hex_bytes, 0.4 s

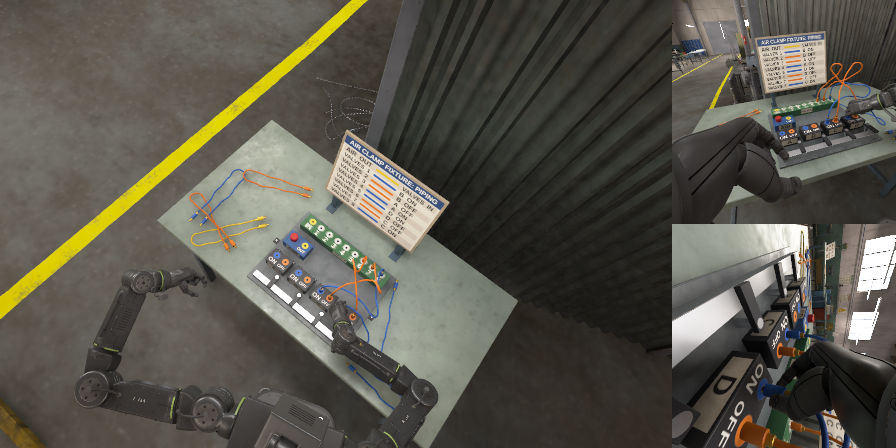R 185 1582 384, 50 75 44, -66 1 75, 2, tips 13 28 104, 13 49 105, 6 38 53, -8 34 48, -18 35 43. L -301 1370 383, 48 82 -32, -55 0 -83, 14, tips 12 -21 104, 13 -58 105, 5 -36 62, -9 -34 55, -18 -33 50. Base. Camera 1652, 9 90 42, 100 -10 0

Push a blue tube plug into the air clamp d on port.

85A7EE857800800800FFF8008008008008008008008008008008008007FD80C7F48018047FF800800800D47800800800800800800800800800800800800800800800800800800
